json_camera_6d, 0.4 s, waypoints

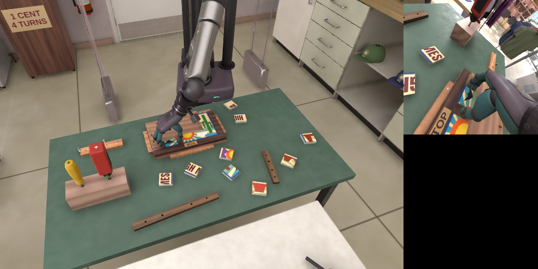R -122 25 1069, 5 68 74, -95 27 -18, 51, tips 15 12 125, 23 78 125, 6 79 125, -10 42 56, -22 42 51. Base. Camera 1675, 0 -69 -73
{"arm": {"position": [-0.122, 0.025, 1.069], "rotation": [0.320, 0.688, -0.651, -0.946, 0.266, -0.184], "gripper": 0.051, "thumb": [0.015, 0.012, 0.125], "index": [0.023, 0.078, 0.125], "middle": [0.006, 0.079, 0.125], "ring": [-0.010, 0.042, 0.056], "little": [-0.022, 0.042, 0.051]}, "base": [0.000, 0.000, 0.000]}

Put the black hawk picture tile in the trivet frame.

{"arm": {"position": [-0.108, 0.018, 1.068], "rotation": [0.326, 0.683, -0.654, -0.927, 0.366, -0.080], "gripper": 0.061, "thumb": [0.015, 0.010, 0.125], "index": [0.023, 0.088, 0.125], "middle": [0.007, 0.084, 0.125], "ring": [-0.010, 0.040, 0.062], "little": [-0.022, 0.041, 0.056]}, "base": [0.000, 0.000, 0.000]}
